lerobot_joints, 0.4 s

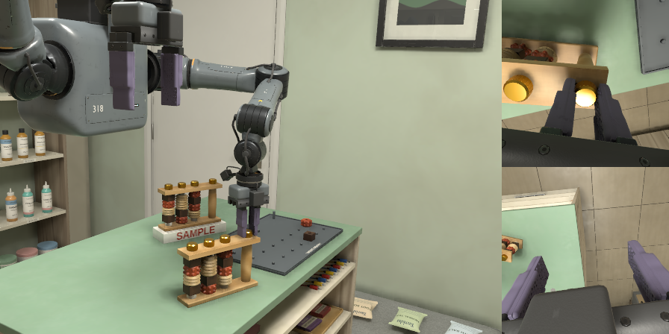R joints -30 146 27 78 -83 49 110, 511 -428 515, 0 0 -100, 0 -100 0, 94. L joints 88 25 -107 105 -73 -6 139, 421 100 150, 0 0 -100, 51 86 0, 25. Torso joints 657. Base. Camera 926 -977 563, -41 89 -20, 90 43 4
{"right_j1.pos": -30.4, "right_j2.pos": 146.2, "right_j3.pos": 26.6, "right_j4.pos": 77.8, "right_j5.pos": -82.9, "right_j6.pos": 48.6, "right_j7.pos": 109.7, "right_grip.pos": 100, "left_j1.pos": 88.3, "left_j2.pos": 25.0, "left_j3.pos": -107.2, "left_j4.pos": 105.3, "left_j5.pos": -73.4, "left_j6.pos": -6.1, "left_j7.pos": 138.8, "left_grip.pos": 26, "t1.pos": 657.2, "forward.pos": 0.0, "left.pos": 0.0, "turn_left.pos": 0.0}

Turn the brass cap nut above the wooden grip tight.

{"right_j1.pos": -30.2, "right_j2.pos": 146.7, "right_j3.pos": 26.1, "right_j4.pos": 77.6, "right_j5.pos": -82.8, "right_j6.pos": 49.2, "right_j7.pos": 109.4, "right_grip.pos": 100, "left_j1.pos": 92.6, "left_j2.pos": 23.6, "left_j3.pos": -112.9, "left_j4.pos": 106.1, "left_j5.pos": -68.5, "left_j6.pos": -3.7, "left_j7.pos": 97.6, "left_grip.pos": 0, "t1.pos": 654.4, "forward.pos": -0.1, "left.pos": -0.2, "turn_left.pos": 0.0}
